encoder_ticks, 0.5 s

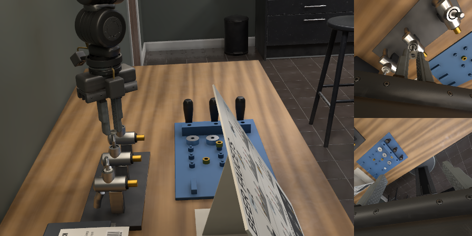R joints 150 -9 -132 96 -29 53 -157, 457 20 511, 0 0 -100, 0 -100 0, 110. L joints 90 53 -119 73 -62 8 79, 533 517 150, 0 0 -100, -56 -83 0, 16. Torso joints 908. Camera 67 1291 552, 35 -85 -40, -93 -36 -5
3750,1946,551,3140,1718,2654,259,110,3070,2647,700,2882,1339,2138,2941,16,908

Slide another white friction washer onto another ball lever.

3750,1946,551,3140,1718,2654,259,110,3022,2630,703,2849,1376,2134,2934,10,908
